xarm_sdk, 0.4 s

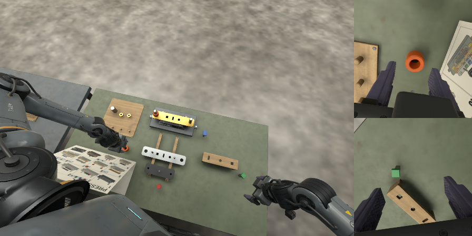R 350 -300 212, 0 0 -100, -98 18 0, 94. L 152 386 75, 0 0 -100, -94 -35 0, 54. Base. Camera 206 31 939, 30 20 -93, 56 -83 0
right.set_servo_cartesian([349.8, -299.7, 212.0, -179.9, 0.2, -100.2])
right.set_gripper_position(850)
left.set_servo_cartesian([152.1, 385.9, 75.2, 180.0, 0.0, -69.8])
left.set_gripper_position(491)
base.move(0.0, 0.0, 0.0)

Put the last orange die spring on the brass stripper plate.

right.set_servo_cartesian([350.3, -299.8, 212.1, -179.8, 0.2, -100.2])
left.set_servo_cartesian([142.9, 386.8, 74.7, 179.9, -0.1, -69.8])
base.move(0.3, 0.0, 0.0)
